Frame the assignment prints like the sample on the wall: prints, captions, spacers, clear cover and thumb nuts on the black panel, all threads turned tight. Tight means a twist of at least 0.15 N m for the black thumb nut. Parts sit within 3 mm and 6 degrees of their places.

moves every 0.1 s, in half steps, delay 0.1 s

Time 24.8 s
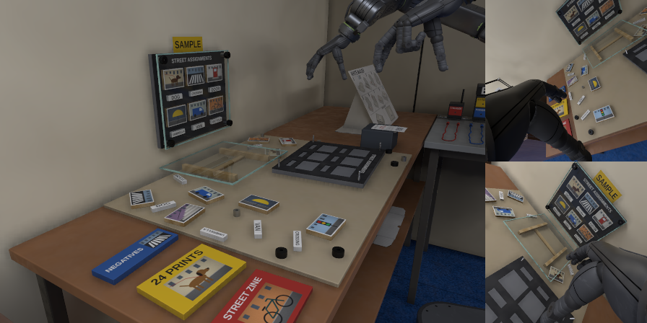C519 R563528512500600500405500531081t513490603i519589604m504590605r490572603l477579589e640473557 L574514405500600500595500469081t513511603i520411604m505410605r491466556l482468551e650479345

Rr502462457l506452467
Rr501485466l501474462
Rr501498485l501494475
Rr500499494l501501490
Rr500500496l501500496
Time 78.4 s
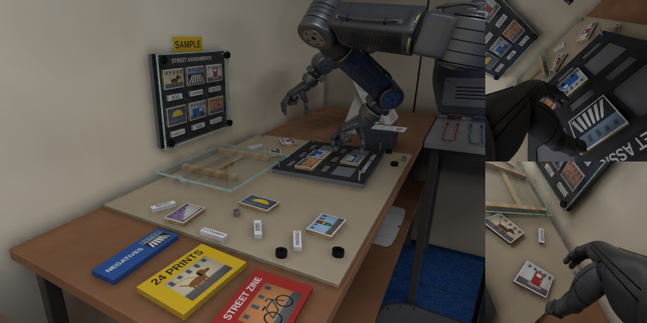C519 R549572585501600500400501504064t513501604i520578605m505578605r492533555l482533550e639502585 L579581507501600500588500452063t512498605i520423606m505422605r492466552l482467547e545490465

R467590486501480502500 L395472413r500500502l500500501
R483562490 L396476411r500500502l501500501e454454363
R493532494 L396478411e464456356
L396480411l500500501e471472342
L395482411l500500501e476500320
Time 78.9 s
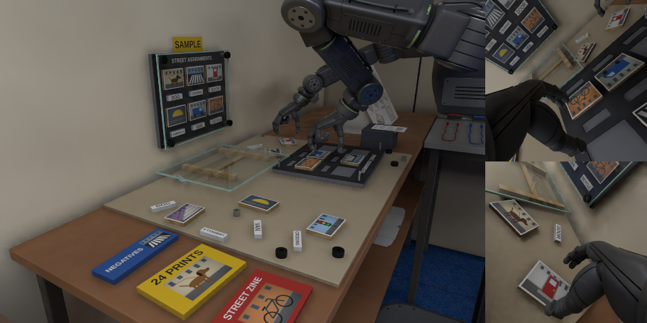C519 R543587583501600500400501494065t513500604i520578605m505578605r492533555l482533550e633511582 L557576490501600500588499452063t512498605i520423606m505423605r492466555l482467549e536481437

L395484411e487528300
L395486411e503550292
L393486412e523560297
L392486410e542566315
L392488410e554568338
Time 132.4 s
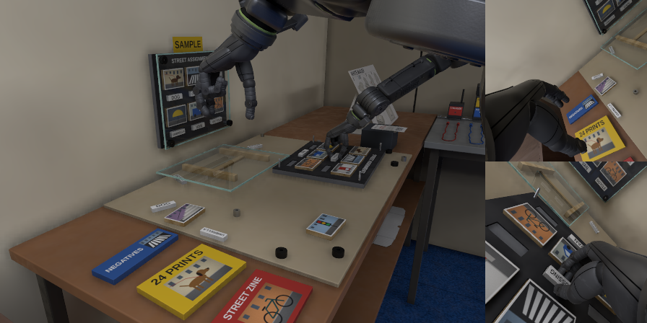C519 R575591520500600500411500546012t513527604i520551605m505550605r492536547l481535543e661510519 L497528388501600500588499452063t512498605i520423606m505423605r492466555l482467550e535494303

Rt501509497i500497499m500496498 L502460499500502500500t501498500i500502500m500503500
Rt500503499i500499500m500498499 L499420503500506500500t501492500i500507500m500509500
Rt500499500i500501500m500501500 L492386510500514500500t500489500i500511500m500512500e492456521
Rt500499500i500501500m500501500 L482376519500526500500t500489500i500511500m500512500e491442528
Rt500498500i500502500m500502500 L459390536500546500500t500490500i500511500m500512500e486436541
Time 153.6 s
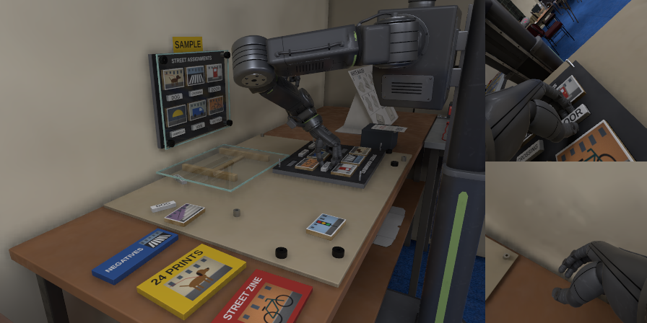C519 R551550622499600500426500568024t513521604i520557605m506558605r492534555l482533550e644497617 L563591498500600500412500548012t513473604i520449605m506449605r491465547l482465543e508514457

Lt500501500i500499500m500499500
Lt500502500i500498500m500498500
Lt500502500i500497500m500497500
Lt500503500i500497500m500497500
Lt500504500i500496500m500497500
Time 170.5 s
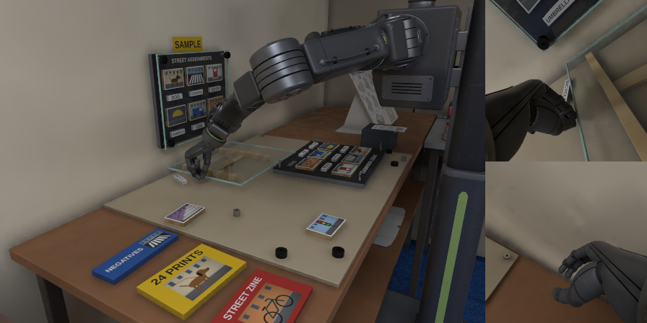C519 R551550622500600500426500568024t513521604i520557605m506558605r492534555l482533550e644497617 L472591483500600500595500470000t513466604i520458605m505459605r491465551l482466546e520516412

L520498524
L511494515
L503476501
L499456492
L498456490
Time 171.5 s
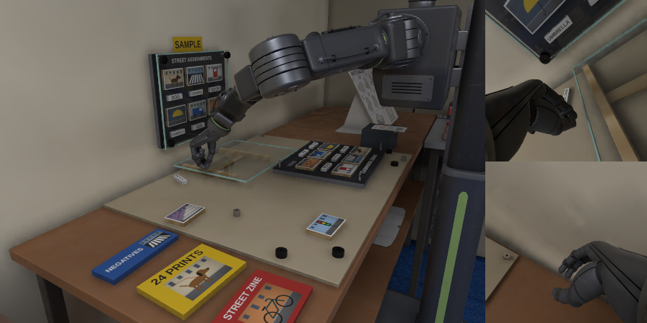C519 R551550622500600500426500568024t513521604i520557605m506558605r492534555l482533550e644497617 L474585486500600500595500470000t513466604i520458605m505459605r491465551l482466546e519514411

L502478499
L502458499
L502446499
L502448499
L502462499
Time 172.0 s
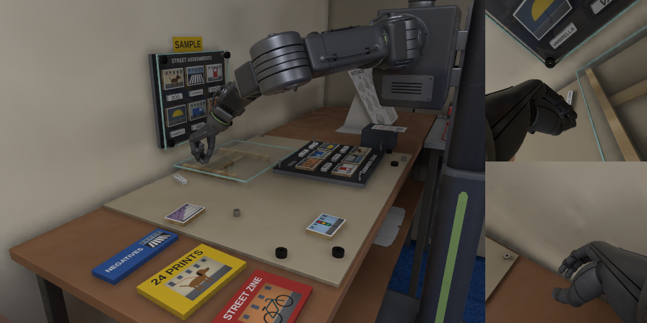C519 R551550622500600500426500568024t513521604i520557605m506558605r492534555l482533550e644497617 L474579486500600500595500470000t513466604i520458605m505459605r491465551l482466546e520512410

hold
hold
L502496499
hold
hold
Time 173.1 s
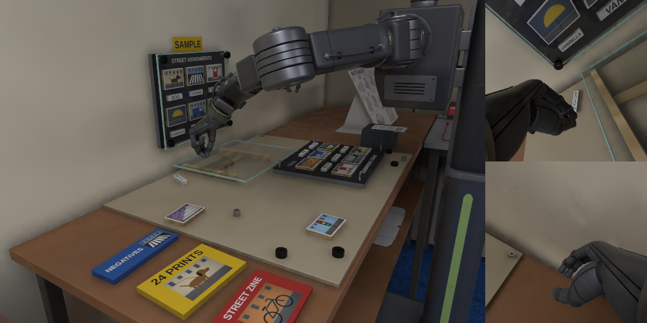C519 R554551615500600499426500568024t513521604i520557605m506558605r492534555l482533550e647497608 L476576479500600499595500469000t513466604i520458605m505459605r491465551l482466546e522511400

B478521498
B489510500
hold
hold
hold
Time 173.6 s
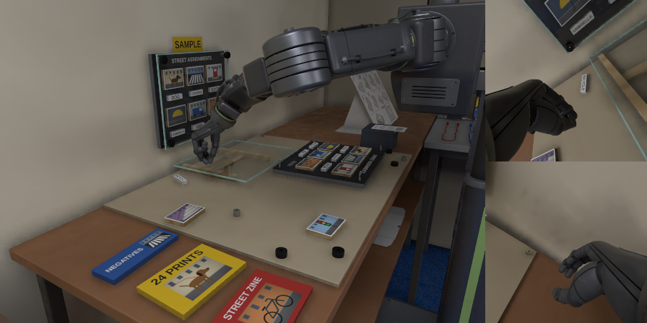C519 R556551607500600500427500568024t513521604i520557605m506558605r492534555l482533550e649497600 L478576471500600500595500469000t513466604i520458605m505459605r491465551l482466546e524511394

hold
hold
hold
hold
hold
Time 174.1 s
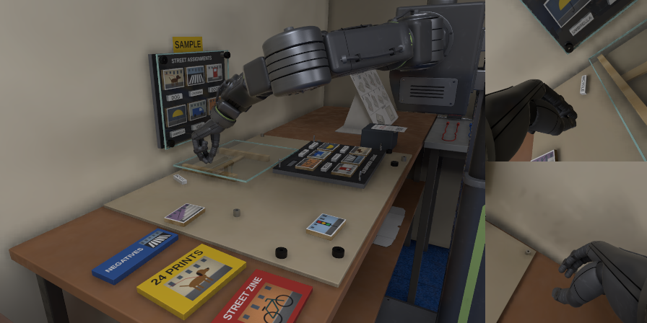C519 R556550606500600500427500568024t513521604i520557605m506558605r492534555l482533550e649497601 L478576470500600500595500469000t513466604i520458605m505459605r491465551l482466546e524511393

hold
hold
hold
L482502513500472500500t500497499i500501500m500500499
L460506529500442500500t500504500i501494501m500493501r500500502l500500501
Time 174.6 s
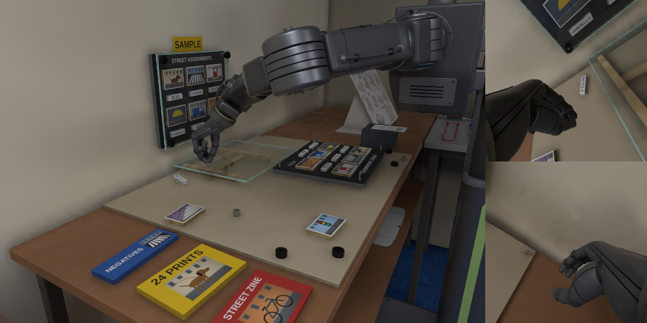C519 R556550606499600500427500568024t513521604i520557605m506558605r492534555l482533550e649497601 L477576470500600500596500472000t513466604i520458605m506458605r491465551l482466546e523511394

L444510542500420500500t500511500i501487500m501486500r500500503
L439514549500412500500t500514500i500486500m501486500l500500501e448512624
L439522549501410502500i500487500m500489500l500500501e451498640
L440528547499410503500i499493499r500500502l500500501e459488652
L446540542499418503500l500500501e471494651
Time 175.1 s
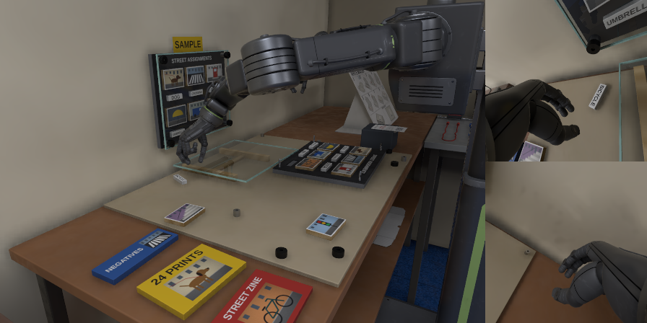C519 R556550606500600500427500568024t513521604i520557605m506558605r492534555l482533550e649497601 L465580480502600501596498529024t513479604i520442606m506442605r491466554l482466548e514513418

L452550535497430503500e486502640
L469540523499454503500r500501501e495506601
Ll501500501
hold
hold
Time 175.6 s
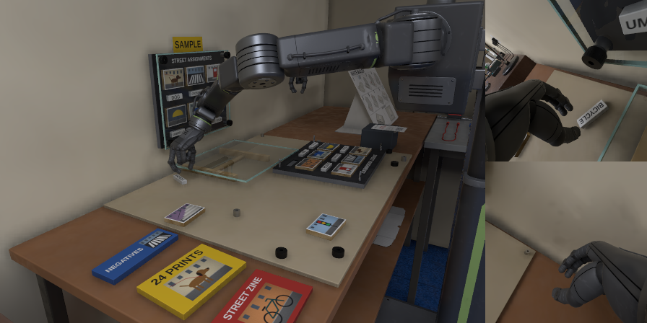C519 R556550606500600500427500568024t513521604i520557605m506558605r492534555l482533550e649497601 L459587485500600500582500558026t513480604i519442605m506441605r492466556l482466549e512513436

Ll500501501
hold
L496508502
L488524508498500501500e502508534
L484534509e504512542
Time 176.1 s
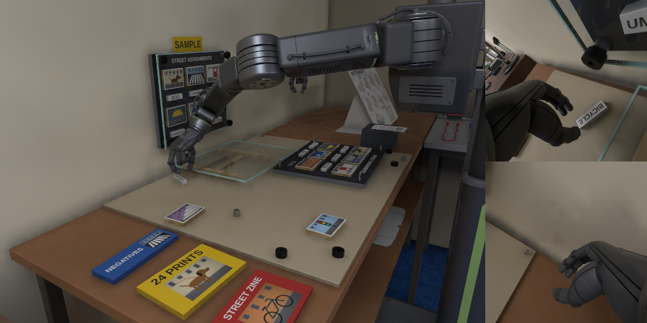C519 R556550606500600500427500568024t513521604i520557605m506558605r492534555l482533550e649497601 L458588485500600500582500558026t513480604i519442605m506441605r492467556l482467550e512513438

L488534508e504512538
L495528504501500502500
L500524500
L501518497
L501512497
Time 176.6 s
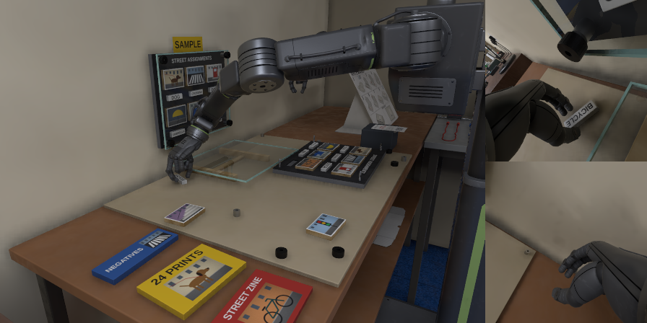C519 R556550606499600500427500568024t513521604i520557605m506558605r492534555l482533550e649497601 L456594486500600500582501558026t513480604i519442605m506441605r492467556l482467550e513516442

hold
hold
Lt500495500i500505500m500506500
Lt500490500i500510500m500510500
Lt500496500i500501500m499502500r500500499
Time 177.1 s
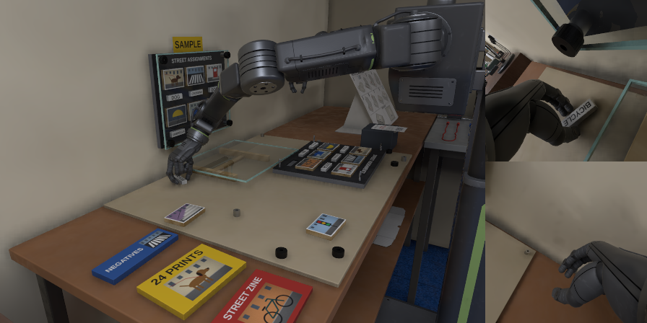C519 R556550606500600500427500568024t513521604i520557605m506558605r492534555l482533550e649497601 L456595486499600500582501558017t513476604i520446605m506446605r492467556l482467550e513516442

Li500501500m499501500
Lt500498499i500502499m500502499
Lt500493498i500505499m500506498r500499499l500500499
Lt501489497i499507499m500507498r500500497l501500498
Lt501488497i499506499
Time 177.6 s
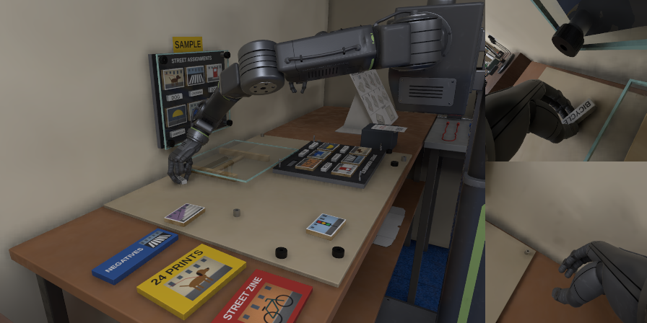C519 R556550606500600500427500568024t513521604i520557605m506558605r492534555l482533550e649497601 L456595486499600500582501558012t513474604i520449605m505449605r492466554l482467549e513516442

L501488497r500500498l501500498
L501472497r500500498l501500498
L512450501500504500500r500500498e495462489
L532430508500512500500r500500498l500500498e494440476
L559422515500522500500e493430466
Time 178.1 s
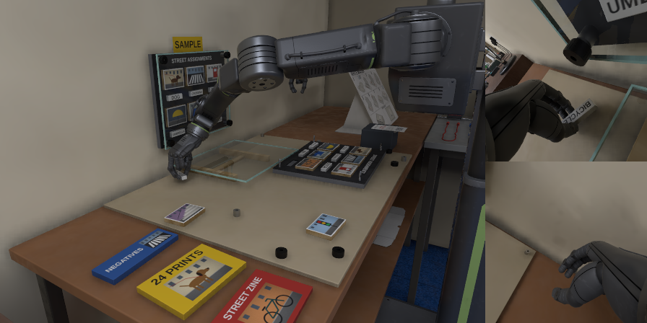C519 R556550606500600500427500568024t513521604i520557605m506558605r492534555l482533550e649497601 L458589487499600500583501556012t513473604i520449606m505449605r492467551l483467546e512511440

Re496498500 L587428522500532500500r500500498l500500498e497426464
L606440527500540500500e502428464
L616456529499546498500e503442472
L621468529499548498500r500499498l500499499e504456479
L621476529499548498500e503468483
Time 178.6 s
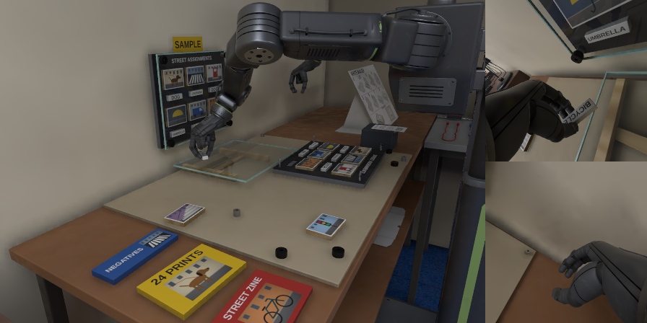C519 R556550606500600500427500568024t513521604i520557605m506558605r492534555l482533550e649497601 L477577492499600500595501532012t513473604i520449606m505449605r492467549l482467544e512498433

L621482531499548498500e503478497
L624488532499548498500e502482499
L622494533499548498500e501490513
L622498533499550498500r500499499l500499499e500494515
L622504533501550497500e500498524
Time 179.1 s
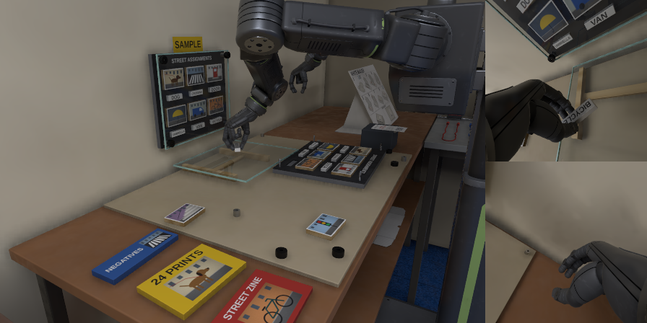C519 R556550606500600500427500568024t513521604i520557605m506558605r492534555l482533550e649497601 L501575499499600500600501499012t513473604i520449606m505449605r492466548l482466544e512494433

L622508533501550497500e500502535
L621516531502548499500e504490557
L621526531500548500500e504492573
L616536529499546498500e504506573
L604546526499540498500e504528568
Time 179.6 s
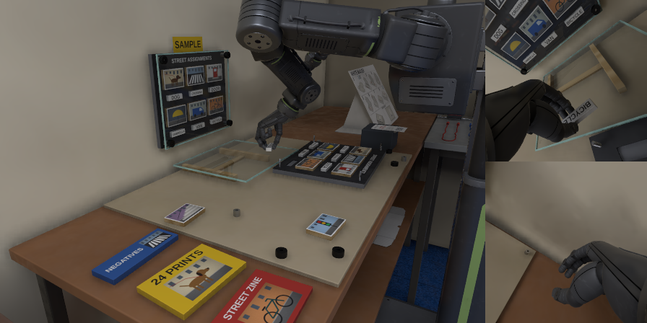C519 R556550606499600500427500568024t513521604i520557605m506558605r492534555l482533550e649496601 L525579506499600500594501466012t513473604i520449606m505449605r492465547l482465543e513494445

L581554519501532497500e506542557
L556556512502522499500
L533548505502514499500
L516530502
hold
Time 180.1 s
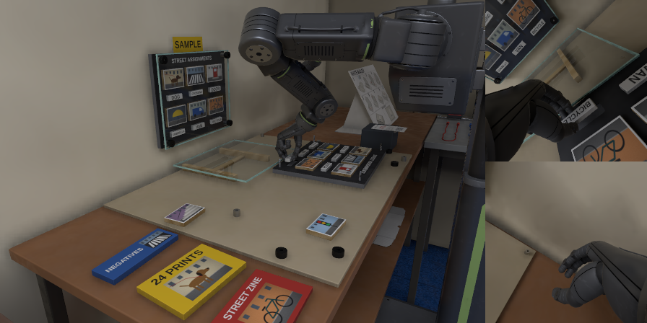C519 R556550606500600500427500568024t513521604i520557605m506558605r492534555l482533550e649497601 L537589509499600500587501451012t513473604i520449606m505449605r492465547l482465543e514502453

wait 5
L500498496
hold
hold
L498500496
hold
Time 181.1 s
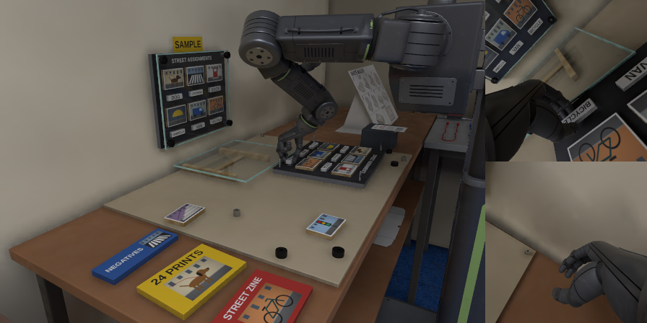C519 R556550606499600500427500568024t513521604i520557605m506558605r492534555l482533550e649497601 L537589508499600501587501451012t513473604i520449606m505449605r492465547l482465543e514502453

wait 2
L503502501
L503504503500502500500
L503508503
L503510501
hold
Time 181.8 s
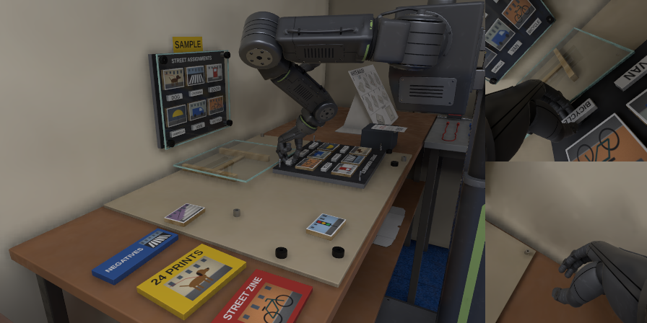C519 R556550606499600500427500568024t513521604i520557605m506558605r492534555l482533550e649497601 L537590509499600500587501450012t513473604i520449606m505449605r492465547l482465543e514503454

hold
hold
hold
L501496497
L501494497
L501492497
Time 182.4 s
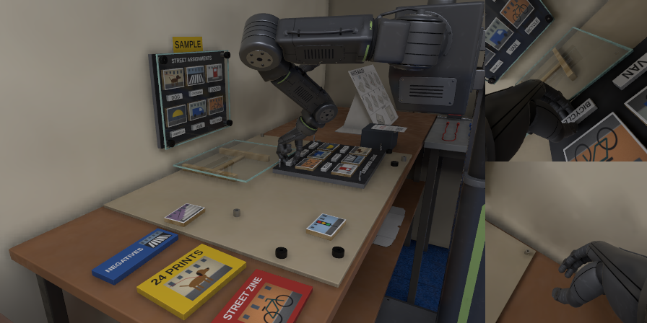C519 R556550606499600500427500568024t513521604i520557605m506558605r492534555l482533550e649497601 L537591509500600500587501450012t513473604i520449606m505449605r492465547l482465543e514503454

L503494497499498498500
L503500497
L501504497
L501506497500500500500
hold
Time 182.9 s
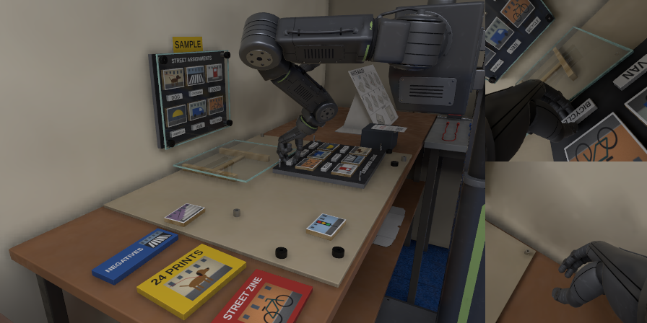C519 R556550606499600500427500568024t513521604i520557605m506558605r492534555l482533550e649497601 L537591509500600500587500451012t513473604i520449606m505449605r492465547l482465543e514503454

hold
hold
R501468497 Lt501492497i500505498m500504498r500499500
R501438497 Lt500497499i500502499m500502499
R501410497 Lt500501500i500499500m500499500r500501500
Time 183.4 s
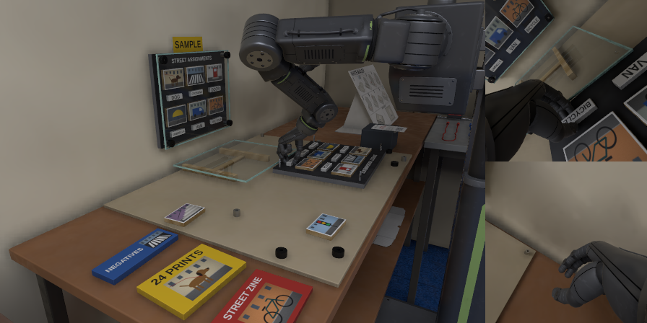C519 R556548606499600500427500568024t513521604i520557605m506558605r492534555l482533550e649496600 L537591509500600500587500451012t513473604i520449605m506449605r492464547l482465543e514504454

R503400497 Lt500501500i499498500m500498500r500501500
R503402497 Lt500502500i500497500m500498500
R503414497 L499496498t500502500i500497500m500497500
R503442497 L499480498t500504500i500496500m500496500
L502460504500502500500t500503500r500500501l500500501e502464499
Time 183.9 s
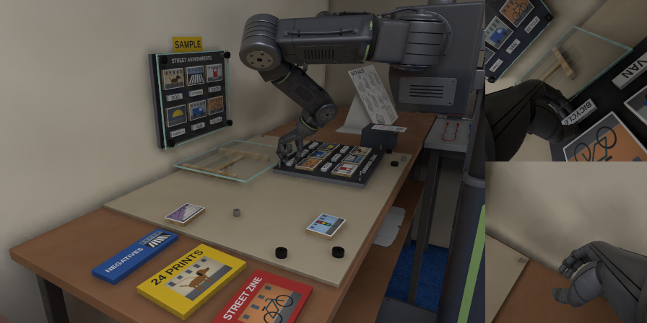C519 R557530606499600500427499568024t513521604i520557605m506558605r492534555l482533550e650491600 L537591509500600500587500451018t512476604i520445605m506446605r492465547l482465543e514503453

L508446532500512500500t500503500i500497500m500496500r500501505l500501503
L513442564500524500500m500498500r500500504
R501498497 L516452600500534500500r500501503l501502504
L514464625500540500500r500500502l500500503e525470566
L513474641500544500500e527492569
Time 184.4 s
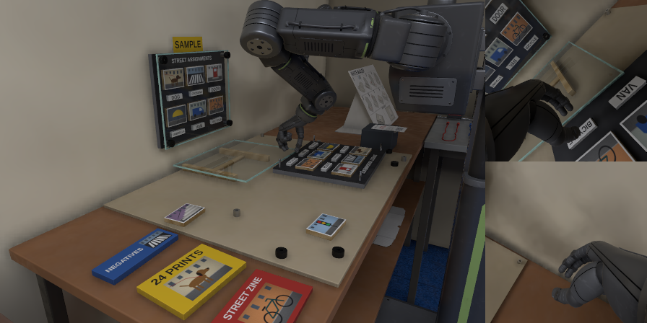C519 R557528606499600500427500568024t513521604i520557605m506558605r492534555l482533550e650491600 L539581520500600500580500440025t512479604i520442605m506442605r492466551l482467547e516495460

L513480647503544501500r500500502l500500501e520526559
L513486647503544501500r499500503l501501502e516562550
L515488647503546501500e520566555
L517492646502550499500l500500501e531550565
L525494644502554499500r500500501e544530579
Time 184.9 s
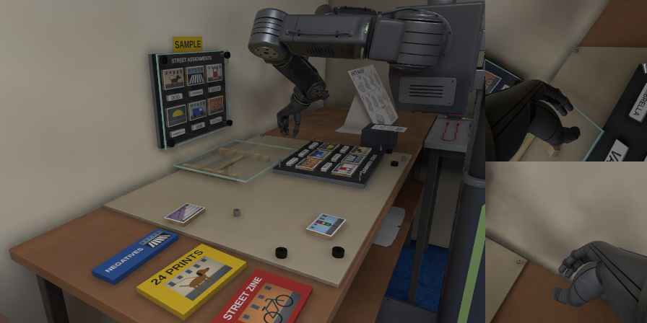C519 R557528606500600500427500568024t513521604i520557605m506558605r492534555l482533550e650490600 L542578550500600499557499418025t512480604i520442605m506442605r491466555l482467550e521502473

L537498641502562499500
L553498634504570500500e557542578
Re497500499 L573502605504580500500e550566557
L591508571504586500500e540588535
L606514531504590500500e532596517
